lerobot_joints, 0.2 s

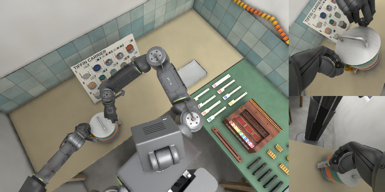R joints 99 26 -116 103 125 -58 -81, 393 -35 970, 10 -8 -99, -76 63 -13, 21, tips 12 23 104, 20 55 105, 5 57 105, -8 33 49, -18 33 44. L joints 99 54 -118 129 55 -50 52, 422 133 969, -10 8 -99, -80 58 12, 20, tips 13 -23 104, 21 -55 105, 5 -56 105, -8 -34 49, -18 -34 44. Torso joints 782. Base. Camera 58 64 2026, 26 -26 -93, -71 -71 0
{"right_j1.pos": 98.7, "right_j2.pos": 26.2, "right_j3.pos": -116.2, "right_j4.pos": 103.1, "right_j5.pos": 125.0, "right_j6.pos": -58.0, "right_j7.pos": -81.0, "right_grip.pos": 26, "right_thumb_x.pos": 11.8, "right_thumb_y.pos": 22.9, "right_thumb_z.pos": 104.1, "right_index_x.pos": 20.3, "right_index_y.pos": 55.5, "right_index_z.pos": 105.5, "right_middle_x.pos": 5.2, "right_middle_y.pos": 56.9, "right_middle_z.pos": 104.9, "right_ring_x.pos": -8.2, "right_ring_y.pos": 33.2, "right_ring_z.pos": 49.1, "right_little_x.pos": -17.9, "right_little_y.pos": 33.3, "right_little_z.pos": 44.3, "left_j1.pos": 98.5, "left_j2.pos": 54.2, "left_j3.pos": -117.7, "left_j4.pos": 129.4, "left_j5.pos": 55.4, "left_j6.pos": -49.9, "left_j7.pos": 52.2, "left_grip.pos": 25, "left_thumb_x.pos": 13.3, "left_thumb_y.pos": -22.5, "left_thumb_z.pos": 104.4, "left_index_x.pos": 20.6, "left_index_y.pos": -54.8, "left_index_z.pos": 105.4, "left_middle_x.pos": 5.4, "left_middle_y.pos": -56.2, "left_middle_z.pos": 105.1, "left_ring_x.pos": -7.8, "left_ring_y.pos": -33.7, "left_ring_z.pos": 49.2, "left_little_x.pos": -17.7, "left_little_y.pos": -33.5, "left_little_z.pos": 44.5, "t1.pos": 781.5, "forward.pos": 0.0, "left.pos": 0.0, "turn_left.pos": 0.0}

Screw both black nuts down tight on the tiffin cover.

{"right_j1.pos": 103.1, "right_j2.pos": 29.7, "right_j3.pos": -121.5, "right_j4.pos": 109.6, "right_j5.pos": 121.3, "right_j6.pos": -43.3, "right_j7.pos": -58.1, "right_grip.pos": 7, "right_thumb_x.pos": 13.8, "right_thumb_y.pos": 34.0, "right_thumb_z.pos": 101.1, "right_index_x.pos": 19.0, "right_index_y.pos": 48.8, "right_index_z.pos": 103.9, "right_middle_x.pos": 5.0, "right_middle_y.pos": 51.2, "right_middle_z.pos": 103.0, "right_ring_x.pos": -8.3, "right_ring_y.pos": 33.3, "right_ring_z.pos": 48.7, "right_little_x.pos": -17.6, "right_little_y.pos": 33.2, "right_little_z.pos": 43.9, "left_j1.pos": 102.7, "left_j2.pos": 53.9, "left_j3.pos": -122.0, "left_j4.pos": 124.8, "left_j5.pos": 71.8, "left_j6.pos": -39.6, "left_j7.pos": 21.7, "left_grip.pos": 7, "left_thumb_x.pos": 12.6, "left_thumb_y.pos": -34.8, "left_thumb_z.pos": 101.3, "left_index_x.pos": 19.6, "left_index_y.pos": -48.7, "left_index_z.pos": 104.2, "left_middle_x.pos": 5.2, "left_middle_y.pos": -50.4, "left_middle_z.pos": 103.2, "left_ring_x.pos": -8.8, "left_ring_y.pos": -34.7, "left_ring_z.pos": 47.4, "left_little_x.pos": -17.7, "left_little_y.pos": -34.5, "left_little_z.pos": 43.7, "t1.pos": 781.3, "forward.pos": 0.1, "left.pos": 0.0, "turn_left.pos": 0.0}
